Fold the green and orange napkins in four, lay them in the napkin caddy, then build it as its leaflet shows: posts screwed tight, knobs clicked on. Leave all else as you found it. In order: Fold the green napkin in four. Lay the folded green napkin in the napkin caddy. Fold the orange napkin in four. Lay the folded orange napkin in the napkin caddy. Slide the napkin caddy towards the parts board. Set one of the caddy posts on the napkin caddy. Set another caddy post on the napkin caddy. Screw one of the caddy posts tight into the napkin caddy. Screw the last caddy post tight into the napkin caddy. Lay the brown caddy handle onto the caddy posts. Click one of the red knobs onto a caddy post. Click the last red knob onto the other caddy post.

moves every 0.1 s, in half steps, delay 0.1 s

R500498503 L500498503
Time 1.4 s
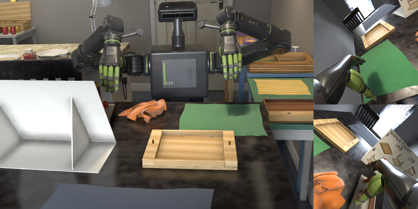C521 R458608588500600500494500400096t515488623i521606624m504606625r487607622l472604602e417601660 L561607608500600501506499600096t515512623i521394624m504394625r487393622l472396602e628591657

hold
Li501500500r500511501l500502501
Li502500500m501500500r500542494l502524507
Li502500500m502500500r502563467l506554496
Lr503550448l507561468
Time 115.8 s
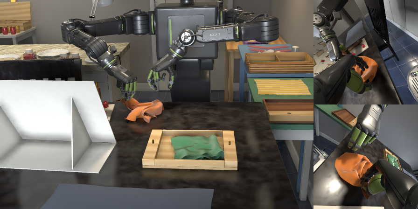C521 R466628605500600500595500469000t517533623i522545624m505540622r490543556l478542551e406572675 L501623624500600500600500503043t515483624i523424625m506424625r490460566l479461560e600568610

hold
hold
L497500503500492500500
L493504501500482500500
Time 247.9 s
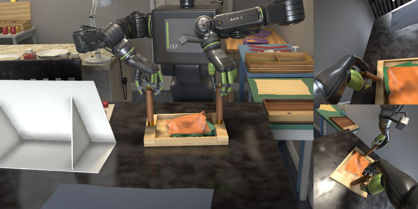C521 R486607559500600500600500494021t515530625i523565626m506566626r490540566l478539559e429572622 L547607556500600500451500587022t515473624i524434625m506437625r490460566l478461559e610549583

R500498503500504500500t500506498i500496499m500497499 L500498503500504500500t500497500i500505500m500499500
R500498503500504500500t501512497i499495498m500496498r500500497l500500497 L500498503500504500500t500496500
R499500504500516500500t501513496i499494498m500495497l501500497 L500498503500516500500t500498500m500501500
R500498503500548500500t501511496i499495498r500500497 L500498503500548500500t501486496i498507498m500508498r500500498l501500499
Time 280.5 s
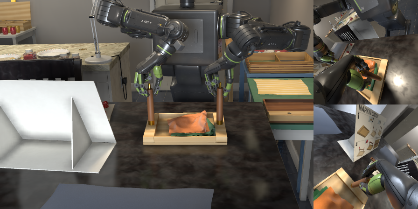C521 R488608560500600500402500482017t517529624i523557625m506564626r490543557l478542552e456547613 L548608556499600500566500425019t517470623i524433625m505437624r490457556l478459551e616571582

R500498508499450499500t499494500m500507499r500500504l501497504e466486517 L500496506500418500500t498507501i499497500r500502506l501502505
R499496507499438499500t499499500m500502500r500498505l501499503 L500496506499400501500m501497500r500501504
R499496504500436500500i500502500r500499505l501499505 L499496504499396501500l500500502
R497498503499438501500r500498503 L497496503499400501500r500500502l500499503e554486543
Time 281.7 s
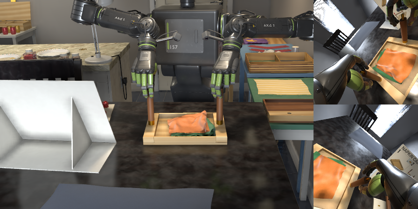C521 R488608561500600500492500400036t515521624i524572625m506572625r490540566l479539560e427547629 L548608556500600500531500595035t515478625i524428625m506428625r490460566l479461560e632565592

R497496503500438500500 L497496503500398500500
R497498503499444499500 L497496503499410499500e418482455
R499496501499466499500 L499498501500446497500
L500498503500480497500
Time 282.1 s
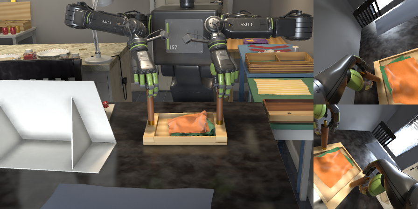C521 R487608561500600500529500404036t515521624i524572625m506572625r490540566l479539560e422551633 L547608556499600499473501596035t515478625i524428625m506428625r490460566l479461560e619563584

hold
hold
R500498503
hold
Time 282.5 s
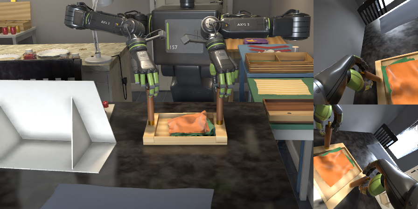C521 R488607561500600500531500405036t515521624i524572625m506572625r490540566l479539560e421551633 L548608556500600499470501595035t515478625i524428625m506428625r490460566l479461560e616562583

R497500503
R497502503
hold
hold
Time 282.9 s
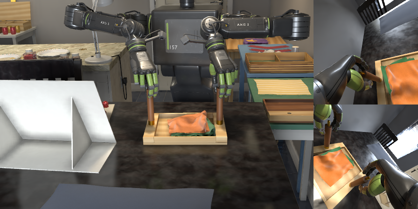C521 R487608561500600500530500405036t515521624i524572625m506572625r490540566l479539560e421552633 L547608556500600499470501595035t515478625i524428625m506428625r490460566l479461560e616562583

hold
R503498508t500511500i500488500m500488500 Lt500487500i500511501m500511501
R504498513
R503496511t500511500i500489500m500488500 Lt500488500i500512500m500512500
Rt500503500m500499500 Lt500493498i499504498m500503498r500500499l500500499
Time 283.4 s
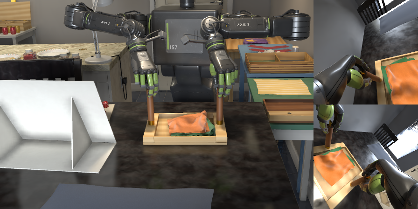C521 R488608562500600500530500405017t515531624i524562626m507564626r490540566l479539560e421551634 L547608556500600500470500595016t515469625i524438626m506438626r490460566l479461560e616562583

Rt500499500i500497499m500497499 L500498503t502481492i499508496m500507495r500500497l500500498
Rt501511496i498492497m499492496r500500499l500500499 Lt503471487i498512494m500511493l501500497
Rt503523491i497487495m499486494r500500497l500500497 Lt503471487i498513495r500500497
Rt504531486i497484493m499483491l501500497 Lt503471487i497514495m499513494r500500497l501499497
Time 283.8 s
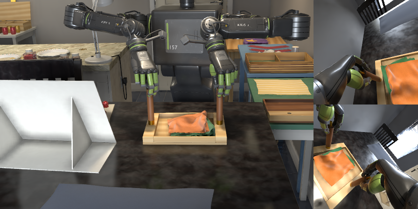C521 R488608562500600500530500405014t515532624i524560626m506563626r490540565l479539558e421551634 L547608557500600500470500595013t515467624i524439625m506438624r490460563l479461557e616562583

Rt503522491i498487495m500487494r500500497 Lt503470487r500500497
Rt502520493i498489496r500500497l501501498 Lr500500497l500500498
Rl500500498 Li498515494r500499497l500500498
Rm499488495r500500497l500500498 Ll500500498
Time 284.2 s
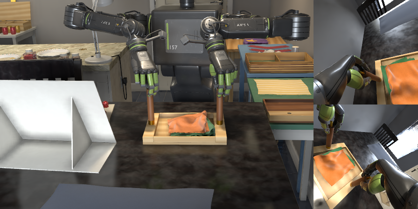C521 R488608563500600500530500405013t515533624i524559625m507562625r490540561l479540555e420551634 L547608556500600499470501595013t515466624i524439625m505438624r490460559l479461554e616562583

Rr500500497l500500498 Lr500499498l500499498
Rl500501498 Lr500499498
Rt502520493r500501498l500501498
Rl500501498
R500498503500502500500r499501498 L500496503500502500500r499499499l500499499
R500498503500510500500r499501499l500501499 L500496503500510500500
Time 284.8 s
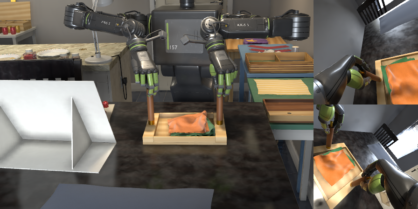C521 R488608563500600500530500405013t515532624i524559625m506562625r491541558l479541552e421551634 L547608556500600499470501595012t515466624i525439625m505438624r490458557l479460552e616562583

R500498503499520501500 L500496503500520500500
R500498503499528501500r500502499e516484490 L500496503500528500500
R500498503500530500500 L500496503500530500500
R500498503500532500500 L500496503500532500500
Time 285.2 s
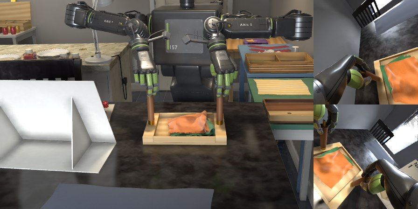C521 R488608563500600499518499402013t514532624i524559625m506563626r490542556l478542551e422550633 L547608556500600500482500598012t517466624i525439625m505439624r490458556l478459551e619562584

R499498501500532500500t505523491m499486494 L500496503500532500500
R497498503500532500500t507526490i498489496m499484493 L500496503500532500500
R497498503500532500500t509528488i498488495m499483492 L500496503500532500500t498472487i496516494r500499499
R497498503500532500500 L500496503500532500500
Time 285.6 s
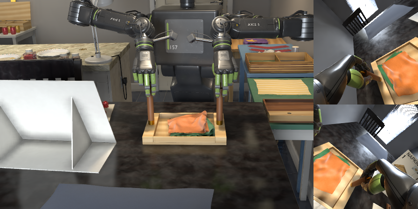C521 R488608562500600499491499400012t510533623i524557625m506563626r490543556l478542551e427547629 L548608556500600500509500600011t521465624i525438625m505439624r490458556l478459551e627564589

R497498503500532500500i497490496 L499496504501532501500t495473487m501511495
R497496503500530500500t511526489i497490496e526490483 L499496504501530501500
R497496503501526501500 L499496504500524500500
R497498503500516500500t514524490i498491496m501484492 L499496504500516500500t493473487i497518493
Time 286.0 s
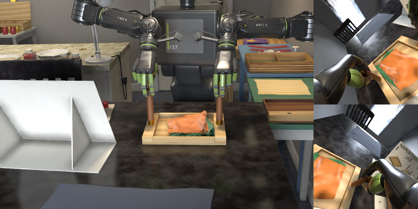C521 R488608562500600499472500404011t509534623i524556624m505563626r490543556l478542551e430546627 L548608556500600500528500596011t522465623i524437625m505439624r490457556l478459551e631565591

R497498503500506500500t514523491
Ri498492497m500485493 Lt491473487
Rt514523491i497492497
R500496503t511517494i498494498m499488495 Lt497480492i498514495m500508496
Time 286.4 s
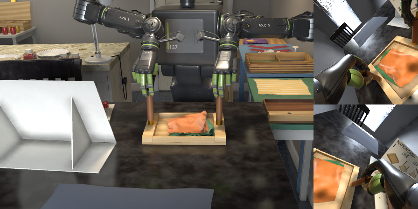C521 R488608562500600500465500406011t510533623i525556624m507563626r490543556l478542551e432545626 L548608556500600500535500594011t522465623i524437625m505439624r490457556l478459551e632565592

R500496503500500500500t503506498i499498499m500496498 L499496504500500500500t497493498i499505499m500503499
R499498504500498500500t493498500i501502500m501501500 L499496504500498500500t500501500i500499500m500499500
Rt492496500i501504500m501503500 L500496503500496500500t500503500i500497500m500497500
R496498504500494500500t493495500i501506500m501505500 L500496503500494500500t500505500i500495500m500495500
